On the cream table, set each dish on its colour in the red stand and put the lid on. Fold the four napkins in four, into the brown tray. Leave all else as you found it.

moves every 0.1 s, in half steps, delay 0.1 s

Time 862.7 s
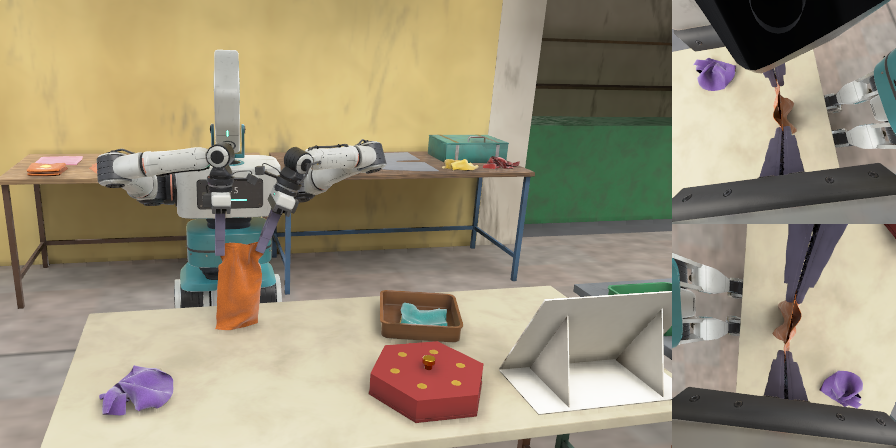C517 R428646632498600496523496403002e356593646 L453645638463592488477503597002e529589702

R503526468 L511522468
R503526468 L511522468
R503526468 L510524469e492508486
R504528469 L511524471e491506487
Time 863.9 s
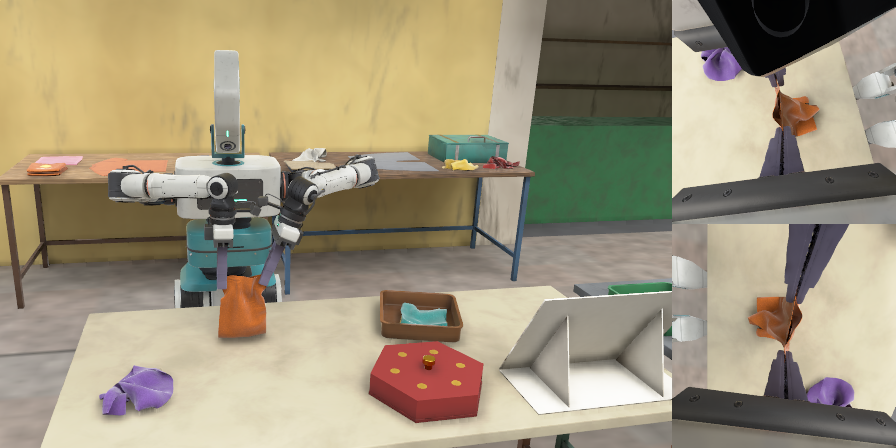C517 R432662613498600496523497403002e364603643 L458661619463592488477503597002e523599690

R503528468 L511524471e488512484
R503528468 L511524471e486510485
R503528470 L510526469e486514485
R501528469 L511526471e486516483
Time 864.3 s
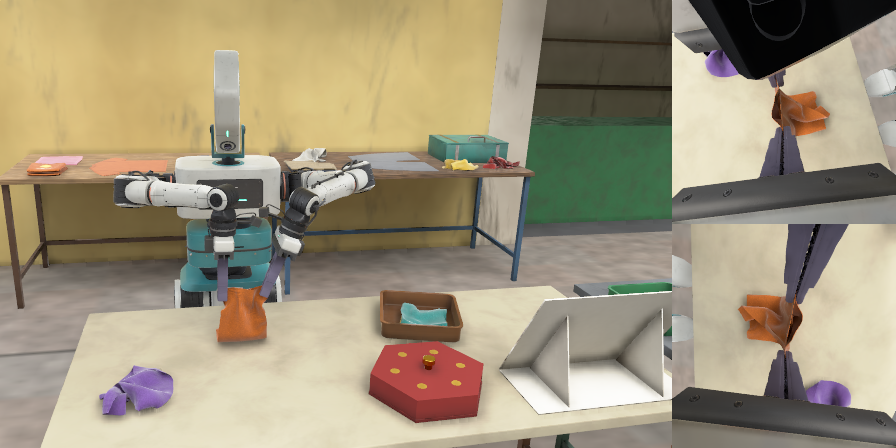C517 R434668607498600496523497403002e368607642 L459667612463592488478503597002e520602687

R503526468 L511522471e486514485
R502524473 L511520474
R499520479 L509516481
R499512484 L508510488
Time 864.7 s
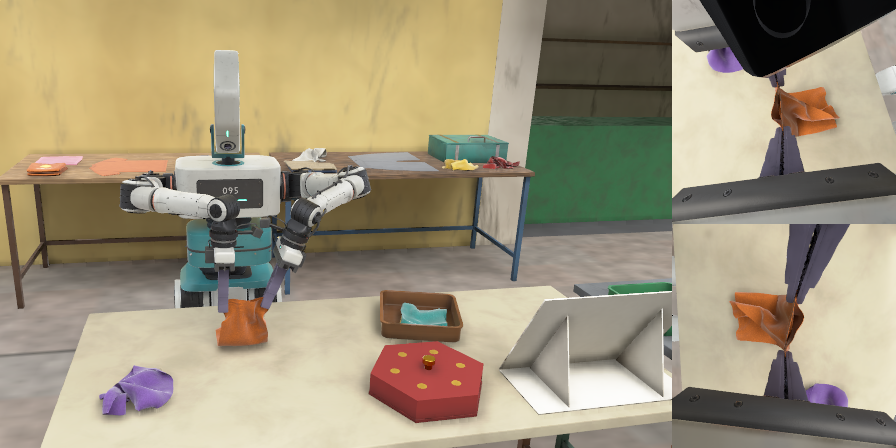C517 R435672601498600496523496403002e372609642 L461671607463592488478503597002e517605683

R497508491 L505504493
hold
hold
R494502497501502501500
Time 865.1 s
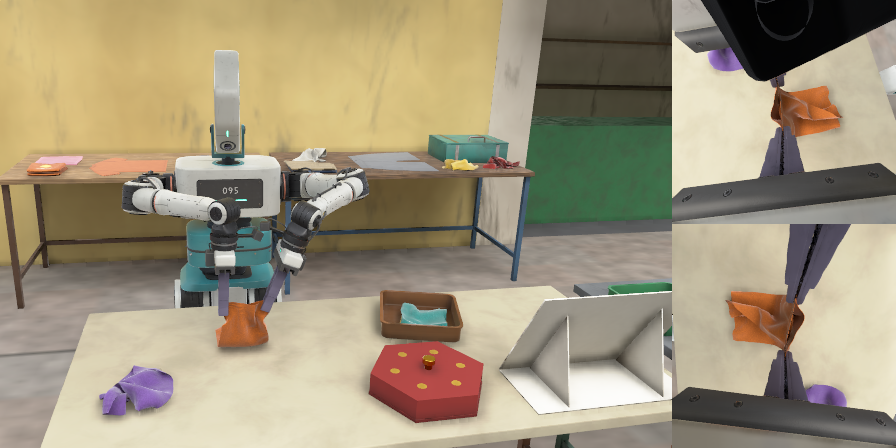C517 R435673601498600496523496403002e372610642 L461672606463592488477503597002e516606683

hold
hold
R496502498499500501500
hold
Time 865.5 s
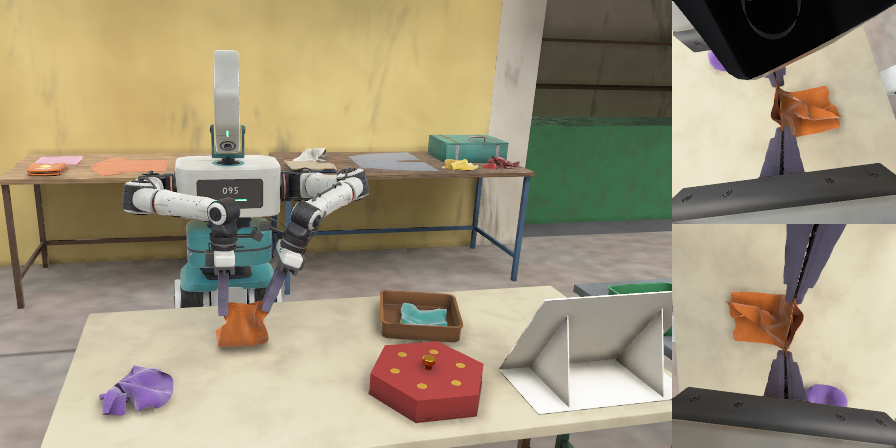C517 R435673601498600496523497403002e373610642 L461672606463592488477504597002e516606683

hold
hold
R494498500500500503500 L503494503500500503500
R493490504498500504500 L501486507500500506500
R492480512497502508500 L499478514498500510500
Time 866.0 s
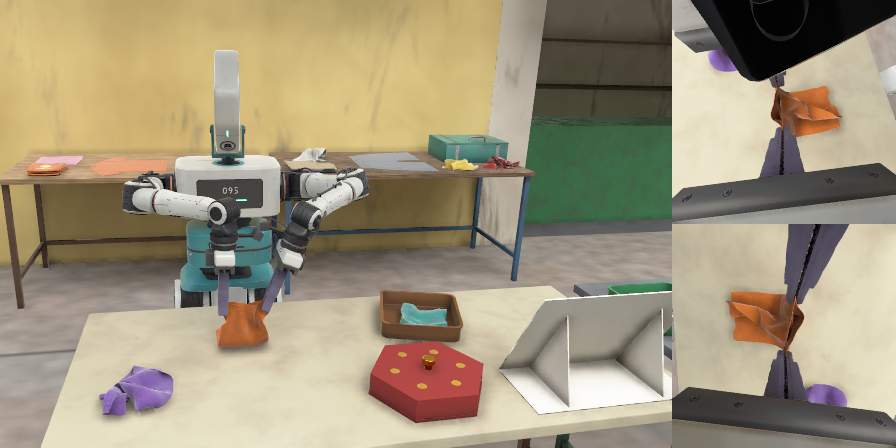C517 R435673601497600496523497403002e372609642 L460671607461591488477503597002e518606684

R488474519497502511500 L496470520497500514500
R488468522498500513500 L495466524495500515500
R486466524498500515500 L493462525495500518500
R488464525498502515500 L495460527495502518500
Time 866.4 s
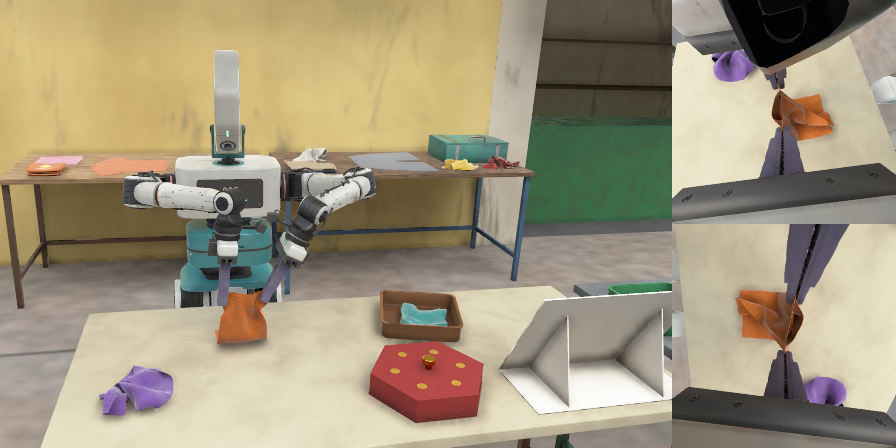C517 R434666605490599494523496403002e374604644 L459665611452587485477504597002e525606689

R488466525497502514500 L495462527495502518500e533498532
R486466526497500511500 L493462528497500517500
R485466528498500513500 L493462528498500515500
R486466526498502513500e506464516 L493464528498500515500
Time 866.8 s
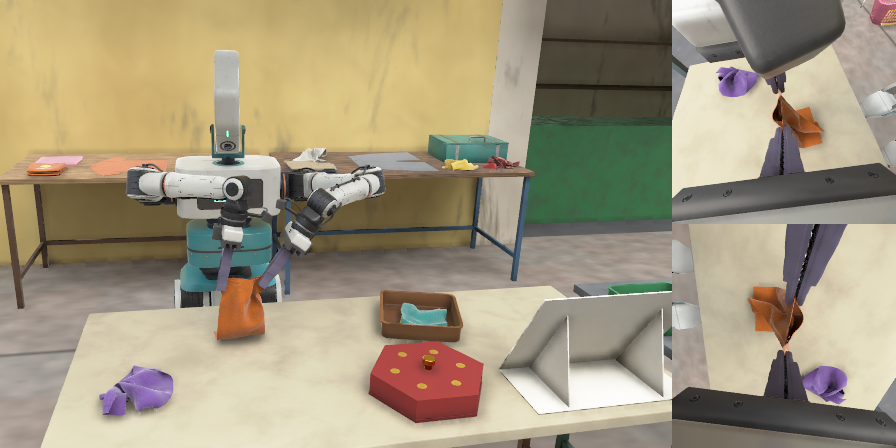C517 R432658611481598491523496403002e375599646 L457657617441579483477504597002e532606696

R488468528498502510500e505456517 L495466530497500514500
R486468529498500510500e504456519 L493464531497500514500
R486468529500500511500e506458521 L493464531498502513500
R488466528498502510500e509458524 L493464528498502513500
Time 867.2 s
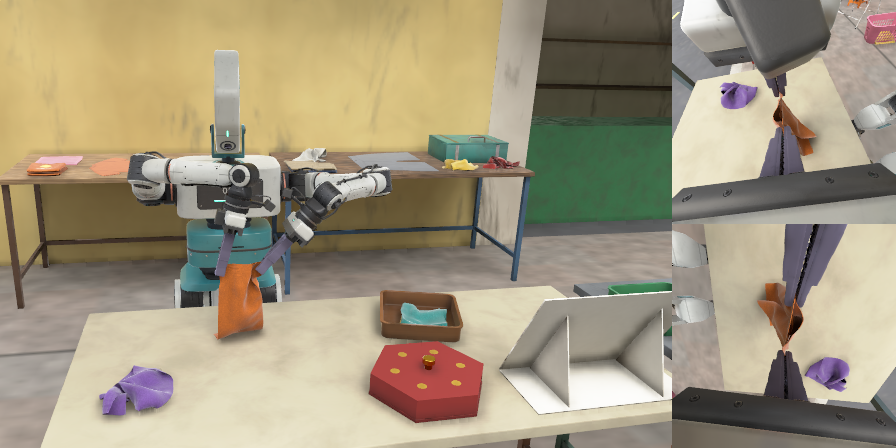C517 R430651618475596490523496403002e376589650 L454650624433572482477504597002e537607702

R489466526498502510500e509458527 L495460527497500511500
R488464525500500508500e506460527 L496460525498500510500
R489462524500500506500e502462526 L496458523498500507500
R491464519498500504500e501468521 L498460521500500506500
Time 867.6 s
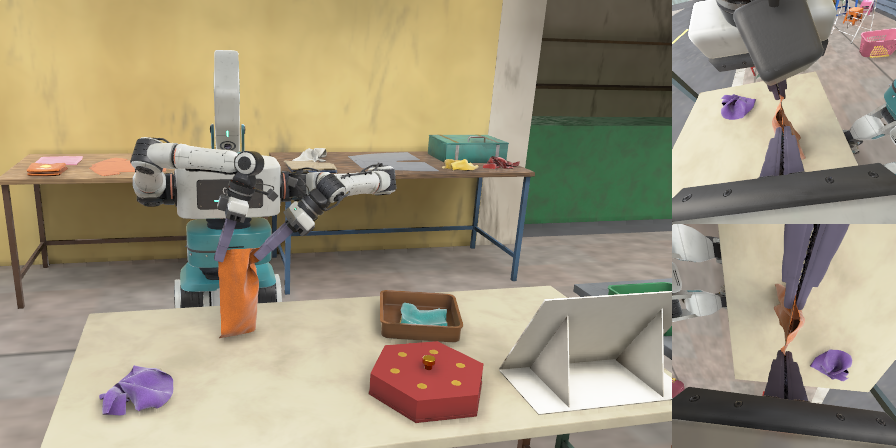C517 R428643624470595489523496403002e377581656 L453642629428567481477504597002e540606707

R491468519500500506500e503472521 L498464521498502504500
R492478515e505476520 L499472514498500504500
R494486508e504484516 L501480510500500503500
R496494501
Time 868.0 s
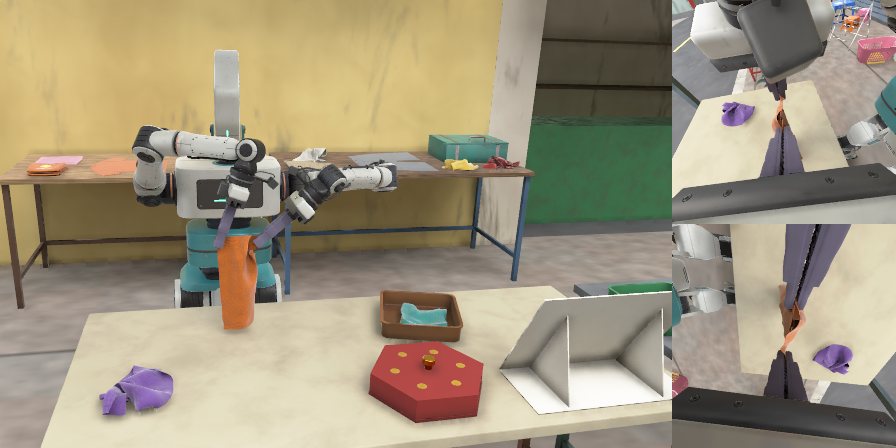C517 R427636628468594489523496403002e378575660 L451636633426564480477504597002e541605709

hold
hold
R496502498
hold
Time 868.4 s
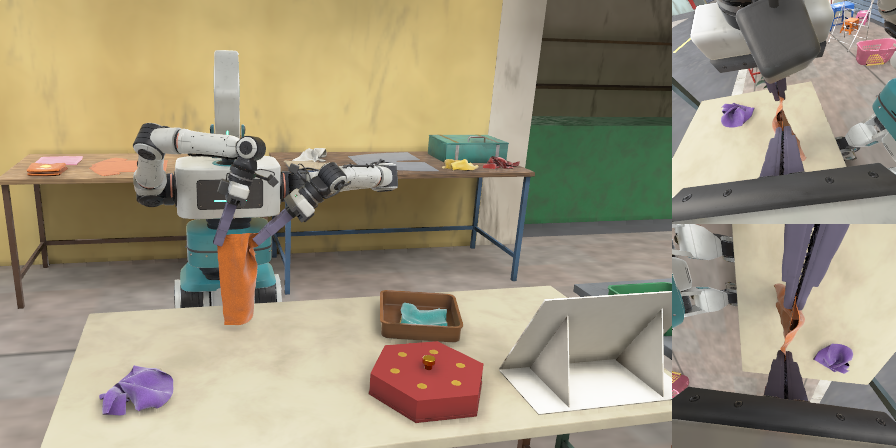C517 R427636628468594489523496403002e378575660 L451635634426564481477503597002e541605709

hold
hold
hold
hold
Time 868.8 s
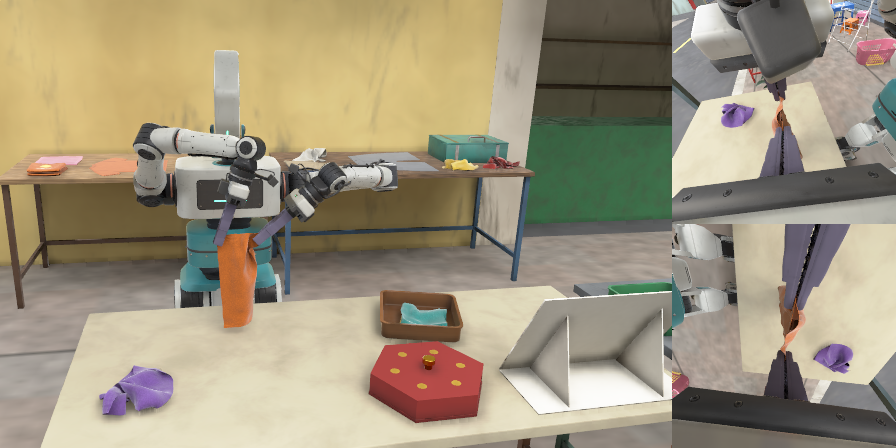C517 R427636628468594489523496403002e378575660 L451635634426564481478503597002e541605709

hold
hold
hold
hold
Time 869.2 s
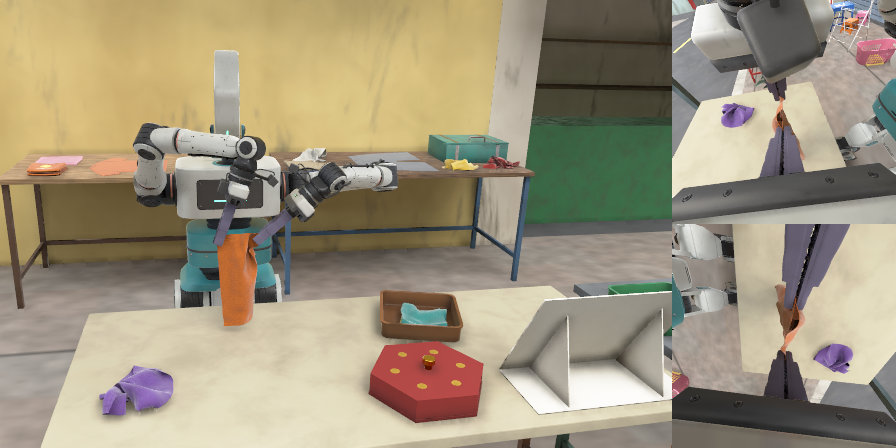C517 R427636628468594489523496403002e378575660 L451635634426564481478503597002e541605709

hold
hold
hold
hold
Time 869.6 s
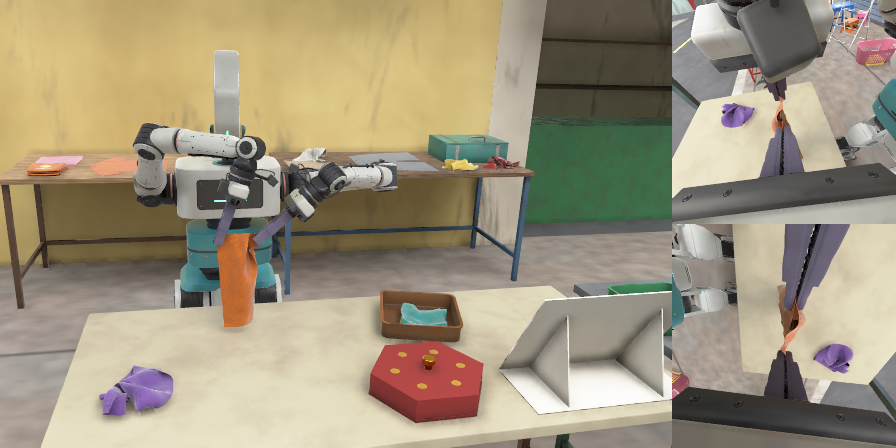C517 R427636628468594489523496403002e378575660 L451635634426564481478503597002e541605709

hold
hold
hold
hold
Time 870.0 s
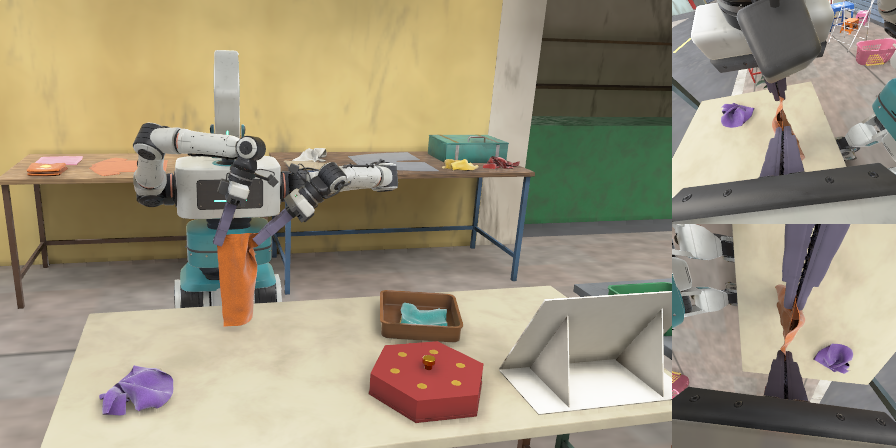C517 R427636628468594489523496403002e378575660 L451635634426564481478503597002e541605709

hold
hold
hold
R496504501 L504500502
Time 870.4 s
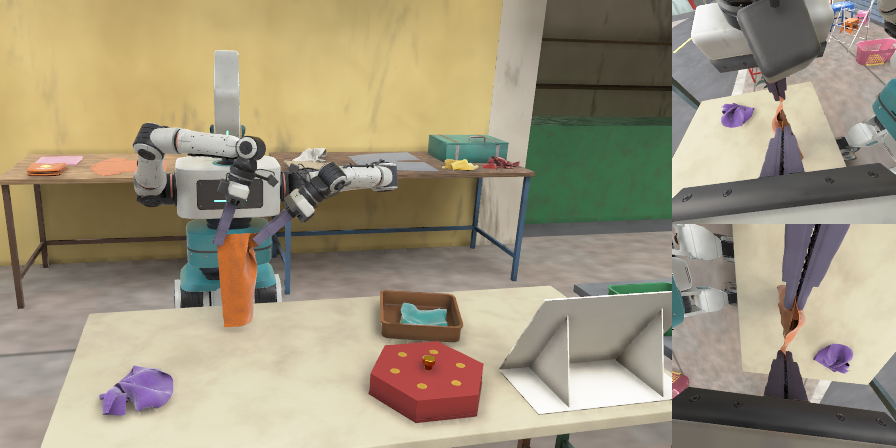C517 R427636628468594489523496403002e378575660 L451635634426564481478503597002e541605709

R494510505 L503506506
R491516511 L500512511
R491522514 L499518514
R492526515500502503500 L501522516
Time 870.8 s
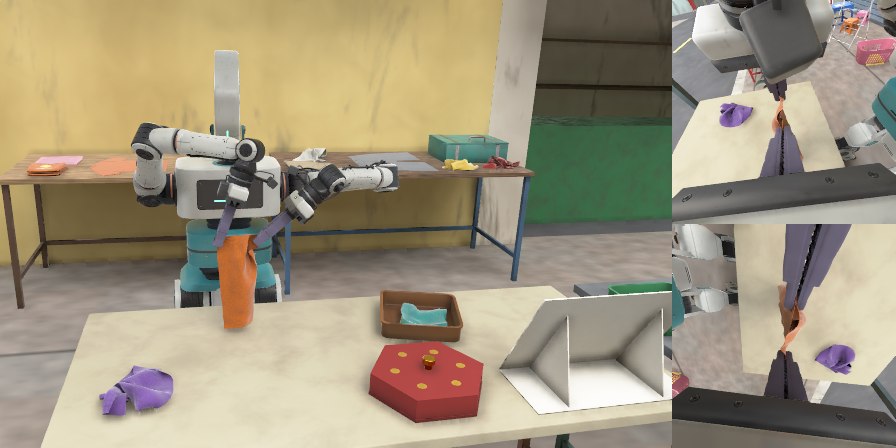C517 R426639630468594489523496403002e376575660 L451638636426564481478504597002e542606711

R494528511 L502524511
R496528498 L504524499
R496528487 L506524486
R499528479 L508524479
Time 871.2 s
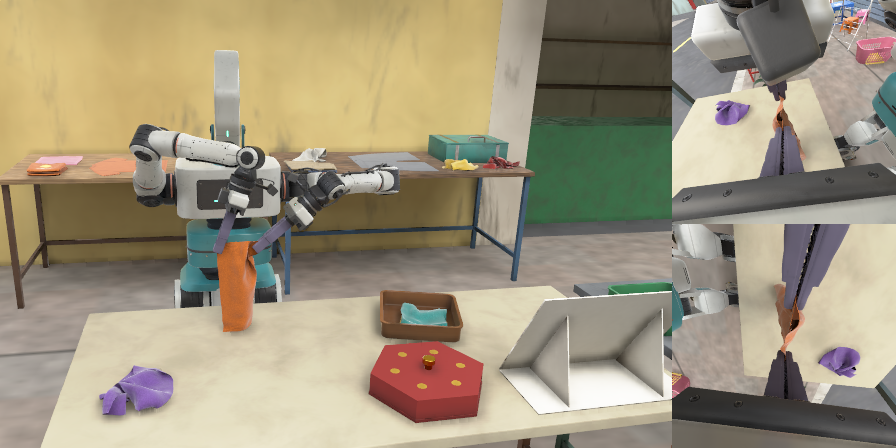C517 R426644631467594489522497403002e376577658 L451644636426564481478503597002e542609711

R502528473 L509522475
R502528473 L511522474e495504488
R501528472 L511522474
R501526472 L511522474
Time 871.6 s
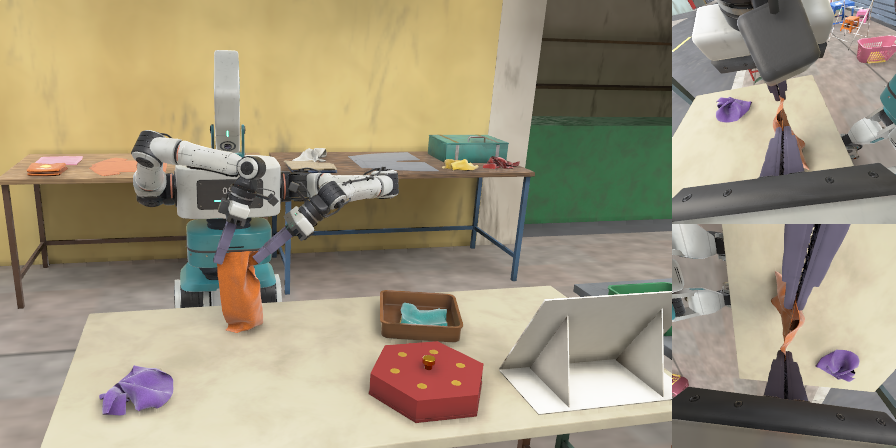C517 R427650625467594489522497403002e378581656 L452649631426564481478503597002e541611708

R501526472 L511524474
R501528472 L510524472
R501528472 L510522472
R502528473 L511522474
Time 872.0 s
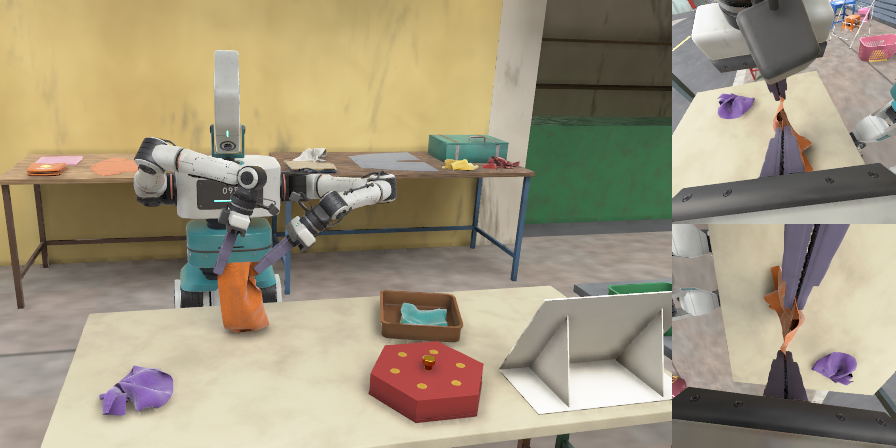C517 R428655620467594490522497403002e381585654 L453654625426564481478503597002e539613704

R502526473 L511524474
R501526472 L511524474
R501528472 L511522474
R501528472 L511522474e491502487
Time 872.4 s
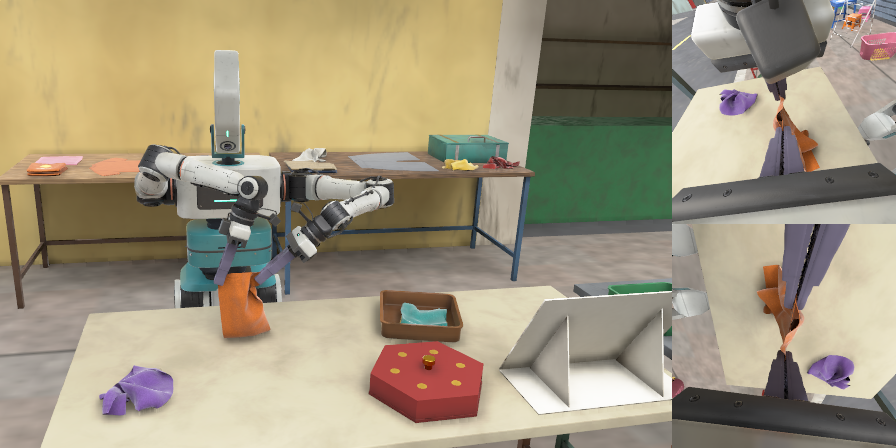C517 R430660614467594490522497403002e384590653 L454659620426564481478503597002e537616700

R501528472499500499500 L511524474500498497500e489502485
R501528472 L511524474500498494500e488506484
R501528472500500497500 L511524474e486506483
R502528473 L512524472502500496500
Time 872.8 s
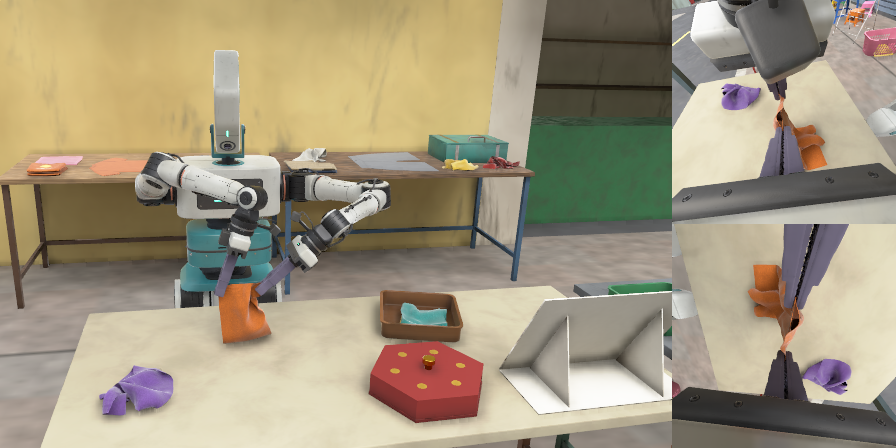C517 R431666609469595490522497403002e386594651 L455665614427566481477503597002e534617696

R502528473 L514524474500500494500
R502528473500500500500 L511522476500498494500
R501524475500500497500 L511522479
R499520482 L511516482500500497500
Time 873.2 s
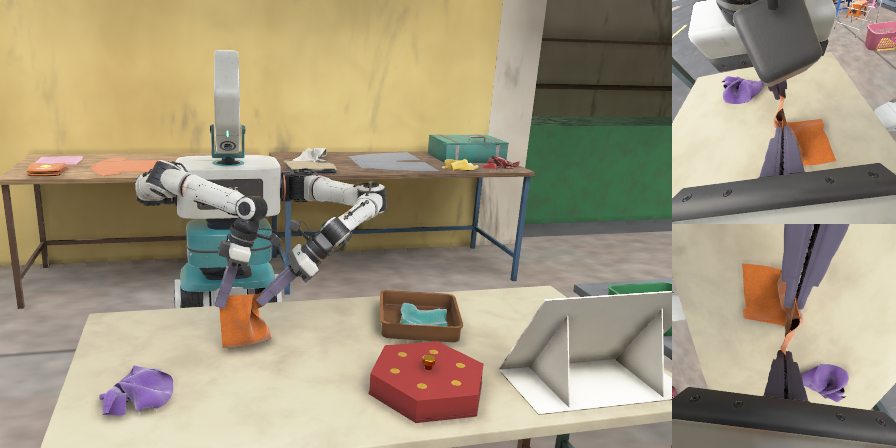C517 R432671604471595490522497402002e389600650 L457670610429568481477503597002e531619692

R498514486 L508508488500500497500
L506504495
hold
hold
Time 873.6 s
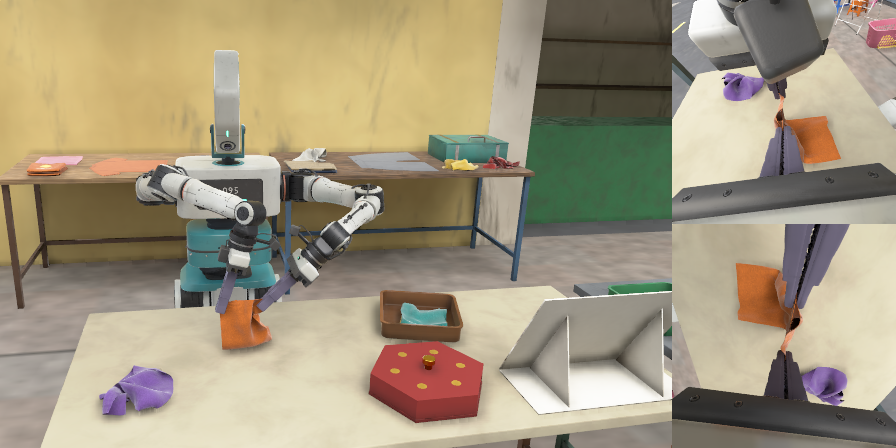C517 R433672603471595490522497403002e389601650 L457671608430569481477503597002e530620691

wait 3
R496504501500500500500 L506500503500500497500
R497506506499500499500 L507504507497500494500
R497510511496500496500 L507508513497498491500
R497512517493498493500 L508510520496498487500
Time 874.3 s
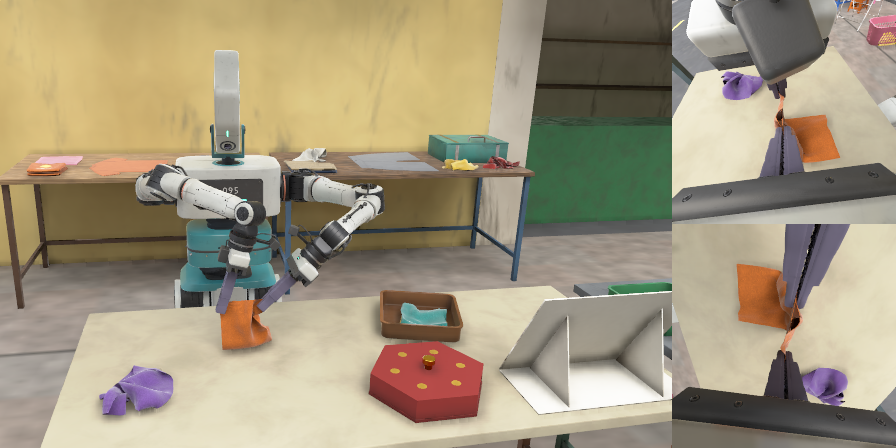C517 R433673604473596489522496403002e386599649 L458672609432571481478505597002e531619692

R498514521495498491500e462472497 L508512526495498486500
R498514524496500490500 L508514526495498486500
R495518524495500491500 L506516524493498487500
R495518524493500493500 L505516523495498488500
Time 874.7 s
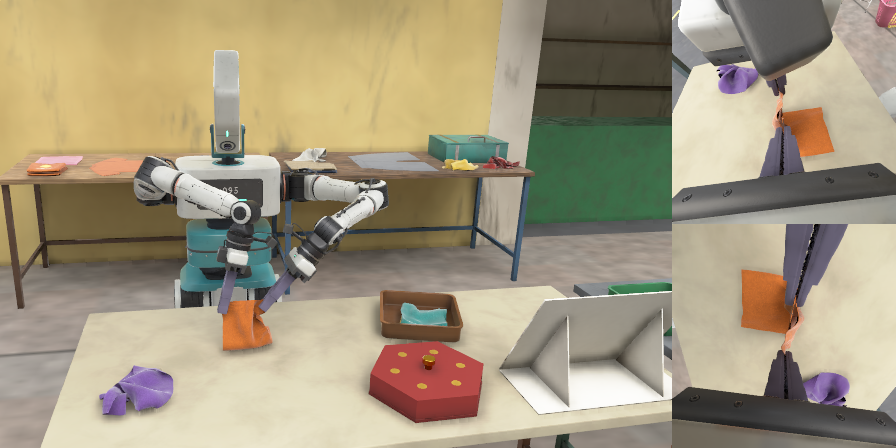C517 R433676609480597485523490403002e378594649 L458675615440576477477511597002e534615697

R495518521493500493500 L503516524495500488500
R495520521493500493500 L503518524495500488500e508480514
R494520522493498493500 L502518523493498490500
R492518521492498494500 L501516521492498488500
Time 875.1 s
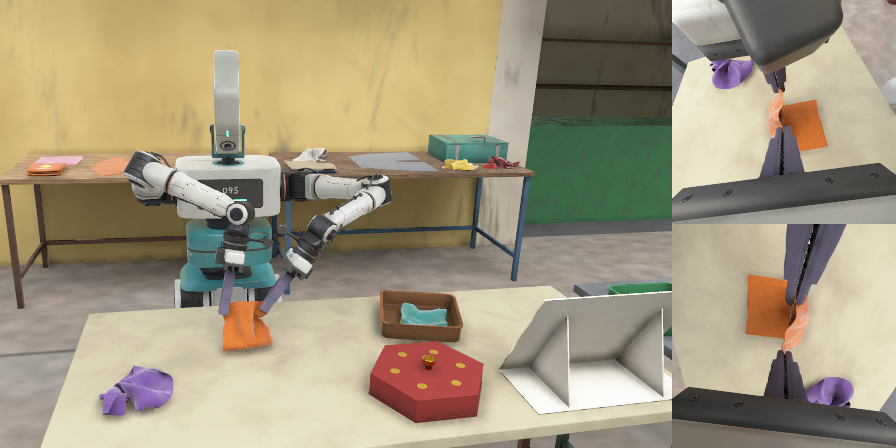C517 R433680614486597480523483404002e373591648 L458679620446580473477517596002e536612700

R494518520492500494500 L502518523492498488500
R494520520492500494500 L502518523493498490500
R494522520492500494500 L502520520493498490500
R494522520492500494500 L501522518493498487500
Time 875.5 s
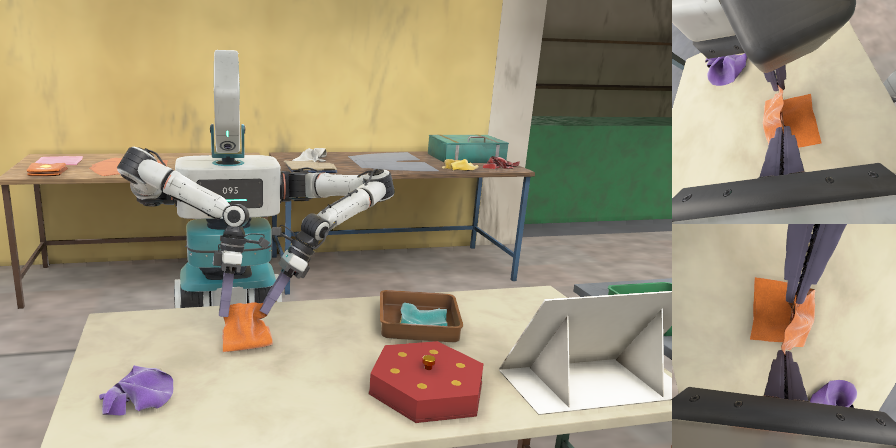C517 R432684618491596473523476406002e370589649 L458683625452582468477524594002e537609702

R494522517492498494500 L502522517492498486500
R494524517490498493500 L502522517491496487500
R495526515490500493500 L502524517492496488500e493480498
R495524515490500493500 L501524516492498488500
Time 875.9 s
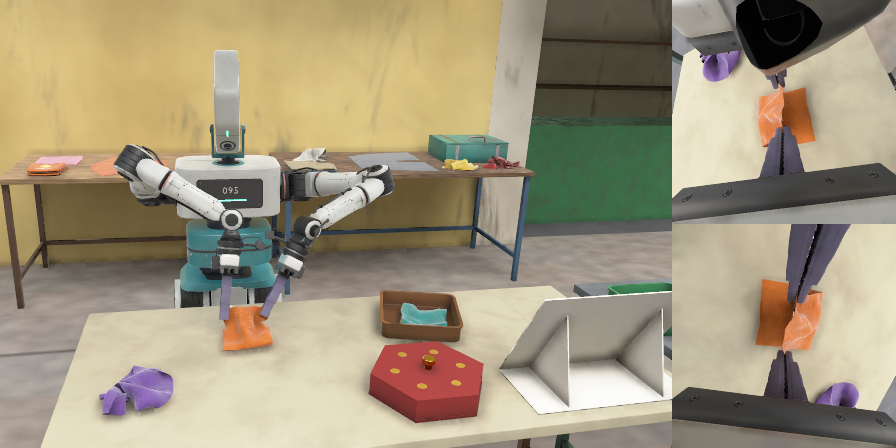C517 R431689622497594466522468408002e368588649 L457688628461583461478532592002e536605702

R494524514492498494500 L501524516490498490500
R494526514490498495500 L502524514490496490500
R494526511490500495500 L502526511490496490500
R495524510490500495500 L501524510492498491500
